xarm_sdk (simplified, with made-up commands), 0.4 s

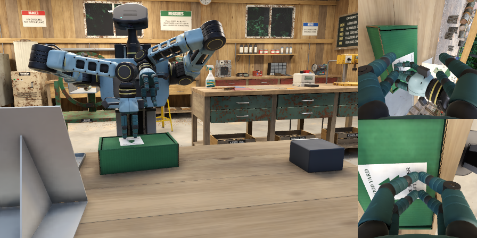R 423 -31 92, 1 0 -100, -100 -7 -1, 0, tips 19 -4 131, 19 8 131, -19 7 131, -19 -4 130. L 360 54 220, 79 6 -61, 61 5 79, 69, tips 19 43 131, 19 -43 131, -19 -43 131, -19 43 131. Base. Camera 1383 -16 334, -97 17 -20, 17 99 -1
right.set_servo_cartesian([422.7, -30.5, 92.3, -179.5, -0.1, -86.0])
right.set_gripper_position(0)
right.move_thumb(18.7, -3.8, 130.6)
right.move_index(18.6, 7.8, 130.8)
right.move_middle(-18.6, 7.4, 130.7)
right.move_ring(-18.6, -4.3, 130.5)
left.set_servo_cartesian([360.0, 54.2, 220.4, 127.8, 0.1, 94.7])
left.set_gripper_position(526)
left.move_thumb(18.7, 42.7, 130.9)
left.move_index(18.6, -42.6, 131.3)
left.move_middle(-18.6, -42.6, 131.1)
left.move_ring(-18.6, 42.8, 131.3)
base.move(0.0, 0.0, 0.0)

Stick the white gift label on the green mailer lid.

right.set_servo_cartesian([415.7, -60.6, 139.8, -179.9, 0.1, -86.0])
right.set_gripper_position(426)
right.move_thumb(18.7, -38.7, 131.4)
right.move_index(18.6, 39.7, 131.4)
right.move_middle(-18.6, 39.7, 131.2)
right.move_ring(-18.6, -39.8, 131.2)
left.set_servo_cartesian([361.2, 54.6, 220.1, 127.8, 0.1, 94.8])
left.set_gripper_position(529)
left.move_thumb(18.7, 42.6, 130.7)
left.move_middle(-18.6, -43.4, 130.9)
left.move_ring(-18.6, 43.1, 131.2)
base.move(0.0, 0.1, 0.0)
